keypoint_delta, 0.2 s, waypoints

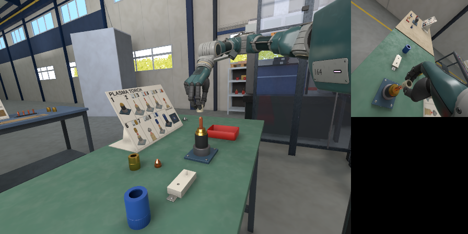R 85 112 607, 0 100 0, -63 0 -77, 18, tips 15 31 124, 23 63 125, 6 65 125, -10 42 56, -22 41 51. Base. Camera 1176, -2 24 97, 100 6 0

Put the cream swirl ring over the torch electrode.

R501508501492501490510501512t501512497i499494498m500495498r500500500l501499501 B500500500
